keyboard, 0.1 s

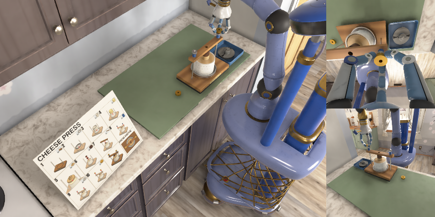R 281 971 1286, -1 100 -1, 98 1 20, 27, tips 0 -21 147, 20 7 147, -16 14 146. Base. Camera 1231, -1 78 62, 100 1 0

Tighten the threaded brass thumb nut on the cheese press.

> z2 thumb 0 -1 0
